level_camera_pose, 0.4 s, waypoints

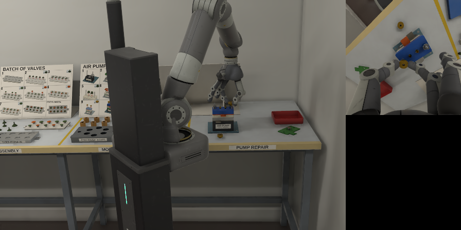R 236 575 1776, -1 100 -1, -72 0 70, 19, tips 0 -22 175, 30 99 174, 0 21 177, -30 104 173. Base. Camera 1521, -2 33 94, 100 5 0
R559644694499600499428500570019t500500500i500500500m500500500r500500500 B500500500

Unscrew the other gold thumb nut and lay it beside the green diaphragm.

R559643694500600499429500570005t500522490i500496502m500465483r500495502
